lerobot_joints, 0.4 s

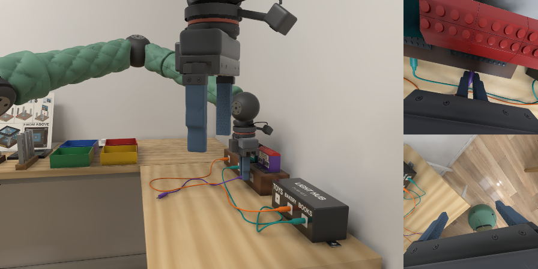R joints 101 24 -86 98 -79 97 -104, 737 47 259, 0 0 -100, 0 -100 0, 110. L joints -42 111 25 105 99 -67 55, 688 585 44, 2 2 -100, 50 -87 0, 11. Torso joints 553. Base. Camera 847 -340 325, -30 94 -17, 95 31 0
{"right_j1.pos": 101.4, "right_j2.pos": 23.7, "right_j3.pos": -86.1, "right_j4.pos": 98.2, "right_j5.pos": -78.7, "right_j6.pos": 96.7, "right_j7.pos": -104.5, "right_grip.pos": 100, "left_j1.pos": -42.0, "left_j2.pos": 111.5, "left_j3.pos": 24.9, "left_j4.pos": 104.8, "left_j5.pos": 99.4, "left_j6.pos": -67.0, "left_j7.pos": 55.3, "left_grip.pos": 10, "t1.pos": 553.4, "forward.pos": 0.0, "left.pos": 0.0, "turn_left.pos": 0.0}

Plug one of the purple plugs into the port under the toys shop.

{"right_j1.pos": 101.4, "right_j2.pos": 23.7, "right_j3.pos": -86.1, "right_j4.pos": 98.2, "right_j5.pos": -78.7, "right_j6.pos": 96.7, "right_j7.pos": -104.5, "right_grip.pos": 100, "left_j1.pos": -42.3, "left_j2.pos": 111.7, "left_j3.pos": 25.1, "left_j4.pos": 104.4, "left_j5.pos": 99.4, "left_j6.pos": -66.6, "left_j7.pos": 55.1, "left_grip.pos": 0, "t1.pos": 553.1, "forward.pos": 0.1, "left.pos": 0.1, "turn_left.pos": 0.0}
